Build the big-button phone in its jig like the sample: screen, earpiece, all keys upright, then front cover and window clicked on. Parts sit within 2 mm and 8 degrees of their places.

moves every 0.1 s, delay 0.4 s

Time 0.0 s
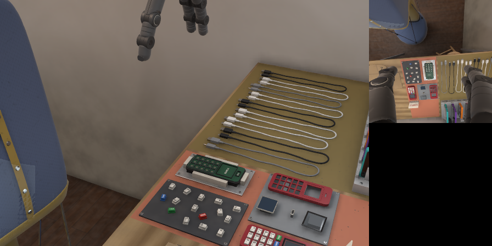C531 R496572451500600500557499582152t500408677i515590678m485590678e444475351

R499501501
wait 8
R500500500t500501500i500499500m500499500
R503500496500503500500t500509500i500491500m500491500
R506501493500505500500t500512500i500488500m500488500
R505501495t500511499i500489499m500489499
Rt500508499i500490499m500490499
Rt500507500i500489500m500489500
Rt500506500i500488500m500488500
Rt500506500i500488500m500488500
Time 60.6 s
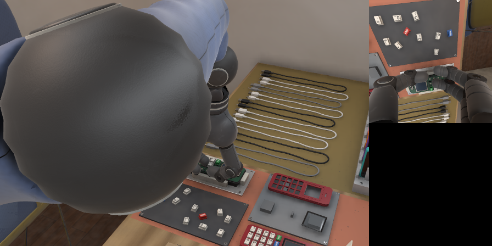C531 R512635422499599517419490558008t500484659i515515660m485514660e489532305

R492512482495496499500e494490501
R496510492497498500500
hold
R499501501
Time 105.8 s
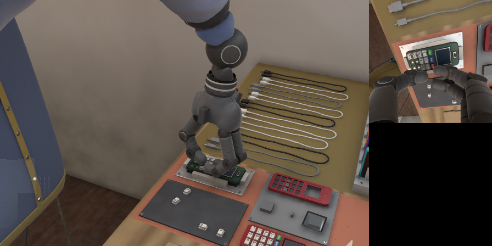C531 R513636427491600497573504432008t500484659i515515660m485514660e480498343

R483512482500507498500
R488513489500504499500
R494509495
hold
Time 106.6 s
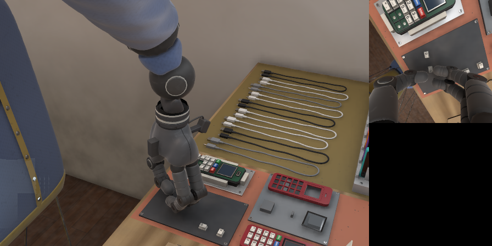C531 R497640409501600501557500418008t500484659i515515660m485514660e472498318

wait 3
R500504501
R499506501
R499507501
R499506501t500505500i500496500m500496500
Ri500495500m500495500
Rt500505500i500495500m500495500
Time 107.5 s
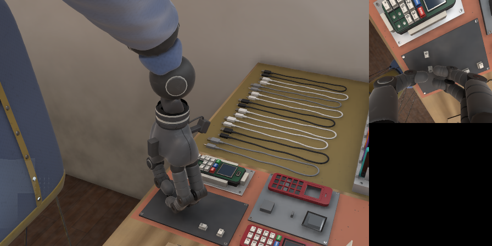C531 R497641409501600500557500418008t500484659i515515660m485514660e473498318

Rt500504500i500495500m500495500
Rt500500499i500499499m500500499
R499499501t500501498i500498498m500500499
R499496501
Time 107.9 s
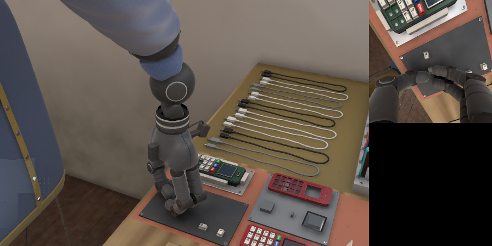C531 R496643409500600500557500418002t500487659i515512660m485512660e474500319

R500492501t500503499i500497499m500499500
R500489501500501500500t500503499
R501487504500509500500
R503485508500519501500i500496498
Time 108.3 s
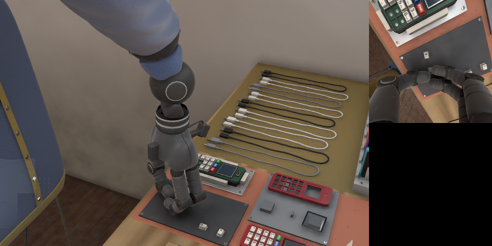C531 R496643409500600500557500418000t500488659i515511661m485509659e474499319

R506488513500530502500e501499505
R508493516500539502500e506504506
R509497519501546502500e511511505
R510499519501549502500e514515502
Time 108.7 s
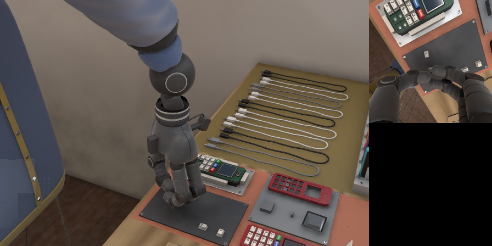C531 R497638410501600500553500415000t500489659i515512661m485508659e472497318

R509501519502550502500e515518500
R509501520502550501500e514518499
R509501519502551501500e514518499
R509501519503549500500e512516500
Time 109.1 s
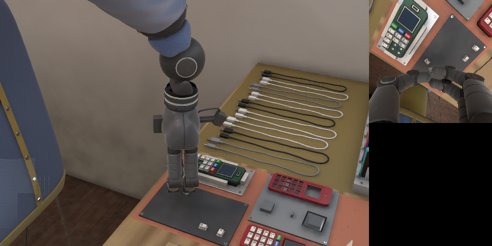C531 R500634416498600502504502400000t500489659i515512661m485508659e474499320

R508501519503548499500e511514502
R508501519503549499500e511513506
R508501519502548499500e511511509
R508501519502548499500e511509514
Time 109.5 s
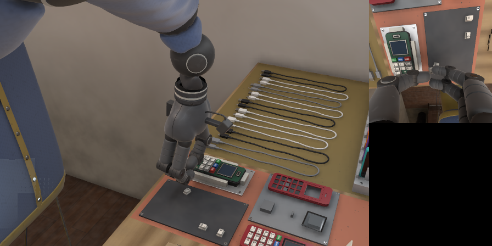C531 R504634423498600506436504423000t500489659i515512661m485508659e480506320

R508501519502548498500e511507517
R507502518502545498500e511506520
R506504517502540498500e510505522
R505506513501531498500
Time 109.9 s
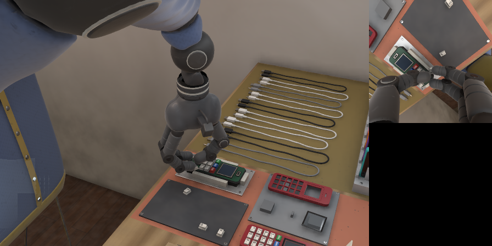C531 R508634431505599509402506482000t500489659i515512661m485508659e484512323

R503506509500521499500
R501505505500511499500
hold
hold
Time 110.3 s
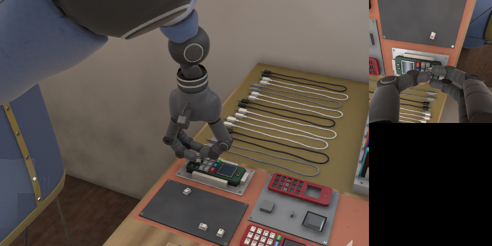C531 R511635438512599507411508544000t500489659i515512661m485508659e489514331

R499501500500500500500
hold
hold
hold
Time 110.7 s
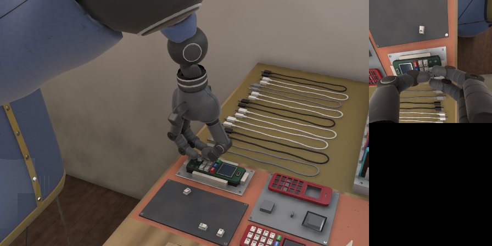C531 R512637440515599505422509562000t500489659i515512661m485508659e491515335

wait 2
R500503501502500504500
R501506501504500508500
R501506500503500507500
R500504500
R498502501
R497502501
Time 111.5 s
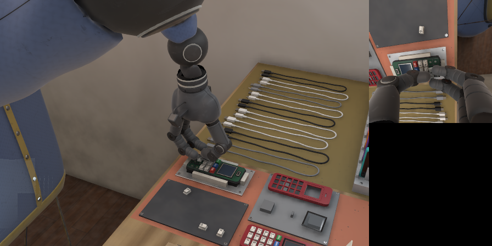C531 R512637440513599505422507562000t500489659i515512661m485508659e491517334

hold
Rt500501500
R499501500i500499499
Rt500499500i500501500m500501500
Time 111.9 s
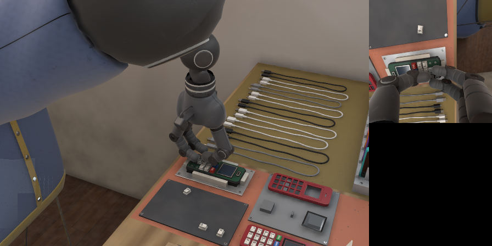C531 R512639440506599508421500562000t500489659i515512661m485508659e492520331

Rt500498500i500503500m500503500
Rt500496500i500504500m500504500
Rt500496500m500504500
Rt500496500
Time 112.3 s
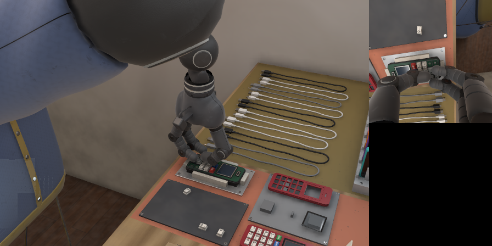C531 R512639440507599508421500562000t500489659i515512661m485508659e492520331

hold
Rt500498501
Rt500498501
hold
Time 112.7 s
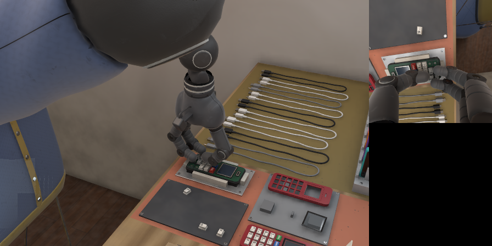C531 R512639440507599508421500562005t500486659i515515661m485511659e492520331

hold
R499497501
R499493500
R497493493499503500500t500501500m500501500
R494495485498506501500i500499499
R491497474497509502500e491494484
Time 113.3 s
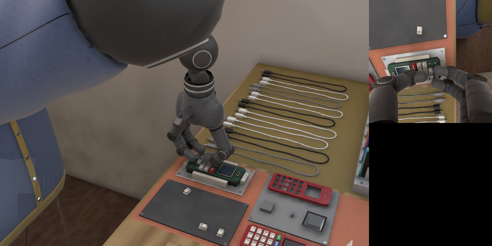C531 R512639440507599508421500562009t500483659i515516661m485513659e492520331

R489498467497512503500m500501500e489494479
R489503466496513504500m500501501
R490508469496511504500
R492513477497508503500
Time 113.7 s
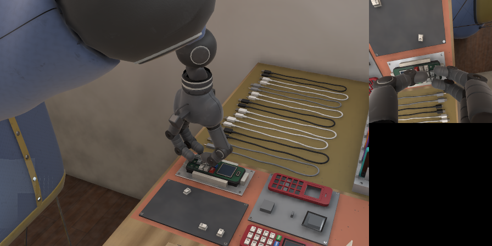C531 R510636436506600506425501566008t500483659i515516661m485513659e491519329

R494513485498506502500
R497509494
R499504499
hold
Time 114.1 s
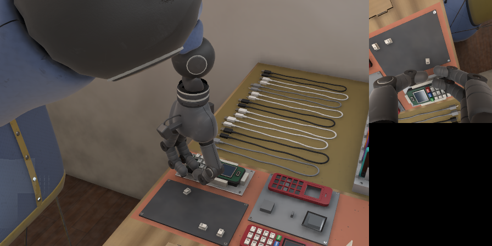C531 R506638422502600501437500578009t500484659i515515660m485514660e488518320

hold
hold
hold
hold
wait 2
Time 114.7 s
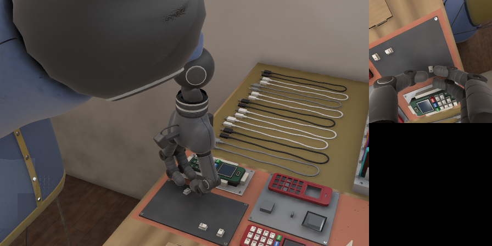C531 R505641419501600500440501580009t500484659i515515660m485514660e488520318

R499504501
R499506501
R499507501
R499506501
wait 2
Rt500505500i500495500m500495500
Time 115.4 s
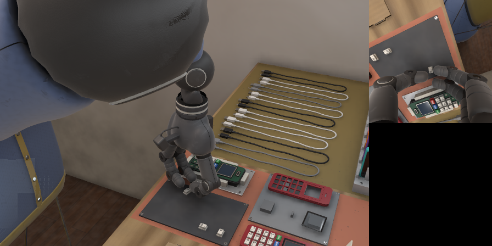C531 R505642419501600500440501580009t500484659i515515660m485514660e488521318

hold
Rt500505500i500495500m500495500
Rt500504500i500495500m500495500
R500500500t500500499i500499499m500499499
